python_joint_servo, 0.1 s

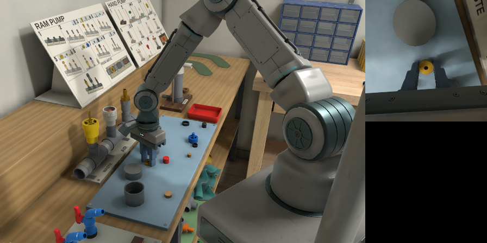R joints 11 53 29 108 -47 32 -50, 534 92 806, 0 0 -100, 98 18 -1, 26. Torso joints 564. Base. Camera -204 589 1433, 67 -57 -48, -64 -77 4
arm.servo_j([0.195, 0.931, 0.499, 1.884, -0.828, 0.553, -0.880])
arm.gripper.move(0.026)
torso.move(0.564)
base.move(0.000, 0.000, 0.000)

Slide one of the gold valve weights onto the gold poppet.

arm.servo_j([0.199, 0.921, 0.506, 1.886, -0.819, 0.562, -0.882])
arm.gripper.move(0.000)
